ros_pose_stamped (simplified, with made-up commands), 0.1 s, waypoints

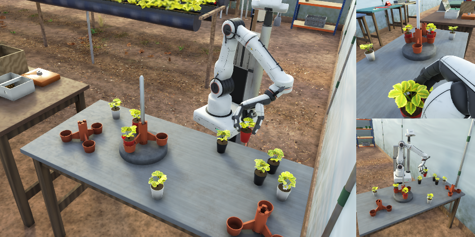R 319 364 162, 52 29 -80, 49 -87 0, 50, tips 21 30 176, 34 101 178, 9 101 178, -14 60 80, -31 59 72. Base. Camera 1424 971 967, -61 -59 -53, -72 70 4
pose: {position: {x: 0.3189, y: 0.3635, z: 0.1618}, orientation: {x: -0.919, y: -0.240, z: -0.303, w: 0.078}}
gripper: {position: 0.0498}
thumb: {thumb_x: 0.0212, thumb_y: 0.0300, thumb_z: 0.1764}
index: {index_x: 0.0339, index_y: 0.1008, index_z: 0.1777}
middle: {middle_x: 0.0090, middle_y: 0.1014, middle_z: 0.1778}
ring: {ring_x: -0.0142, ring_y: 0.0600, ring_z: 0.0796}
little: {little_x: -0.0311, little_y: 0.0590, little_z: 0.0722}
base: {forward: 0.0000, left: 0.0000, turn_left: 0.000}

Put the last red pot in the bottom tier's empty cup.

pose: {position: {x: 0.3343, y: 0.3508, z: 0.1796}, orientation: {x: -0.915, y: -0.247, z: -0.311, w: 0.076}}
gripper: {position: 0.0350}
thumb: {thumb_x: 0.0214, thumb_y: 0.0372, thumb_z: 0.1753}
index: {index_x: 0.0329, index_y: 0.0976, index_z: 0.1773}
middle: {middle_x: 0.0089, middle_y: 0.0981, middle_z: 0.1765}
ring: {ring_x: -0.0151, ring_y: 0.0614, ring_z: 0.0789}
little: {little_x: -0.0305, little_y: 0.0590, little_z: 0.0720}
base: {forward: -0.0003, left: 0.0005, turn_left: 0.000}
